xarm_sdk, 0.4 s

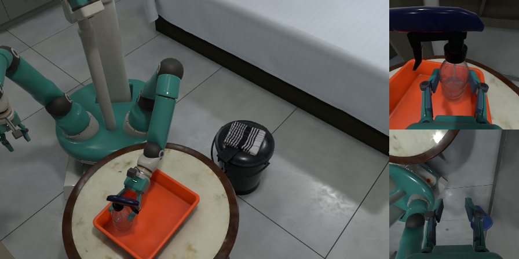R 411 -220 720, 0 0 -100, 66 -75 0, 48. L 624 113 585, 82 -48 -31, -50 -87 0, 60. Camera 1219 311 1682, -65 4 -76, 7 100 0
right.set_servo_cartesian([410.9, -220.5, 720.0, -180.0, -0.1, 41.6])
right.set_gripper_position(427)
left.set_servo_cartesian([624.5, 113.2, 585.2, 180.0, -72.2, -30.1])
left.set_gripper_position(535)

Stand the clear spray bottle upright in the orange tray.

right.set_servo_cartesian([410.6, -220.5, 720.1, -180.0, -0.1, 41.6])
left.set_servo_cartesian([624.5, 113.0, 569.9, 180.0, -72.1, -30.1])
left.set_gripper_position(449)
